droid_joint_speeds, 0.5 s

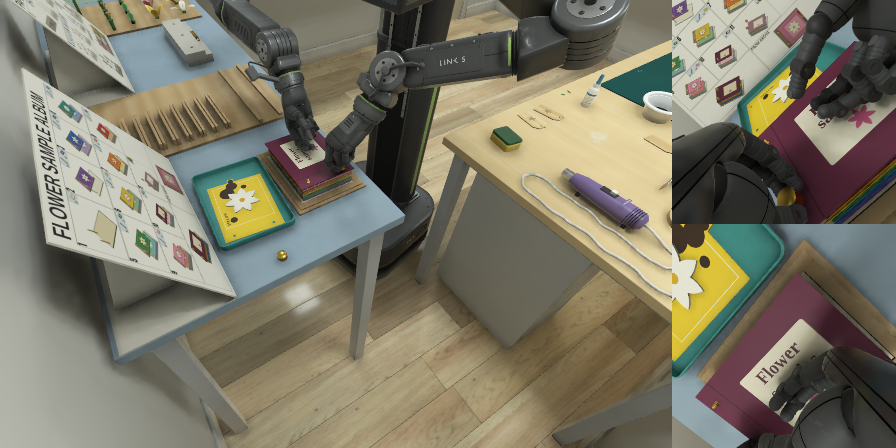R joints 61 16 -88 98 -124 48 8, 449 164 886, 23 95 -22, -5 -21 -98, 18, tips 13 24 104, 20 55 105, 5 54 105, -8 34 56, -18 33 50. L joints 69 73 -98 129 33 -51 62, 425 241 859, -2 1 -100, -97 24 2, 10, tips 13 -28 104, 20 -49 105, 5 -52 105, -8 -34 54, -18 -33 49. Torso joints 725. Base. Camera 845 656 1368, -45 -46 -77, -72 69 1

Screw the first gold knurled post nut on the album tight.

[0.00, 0.00, 0.00, 0.00, 0.00, 0.00, 0.00, 0.73, 0.000, 0.000, 0.000, 0.000, 0.000, 0.000, 0.000, 0.000, 0.000, 0.000, 0.000, 0.000, 0.000, 0.000, 0.000, 0.30, -0.15, -0.20, -0.56, 2.27, 0.03, -3.27, 1.00, 0.000, 0.000, 0.000, 0.000, 0.000, 0.000, -0.002, 0.003, -0.002, 0.000, 0.000, -0.003, 0.001, 0.000, -0.005, 0.000, 0.000, 0.000, 0.000]
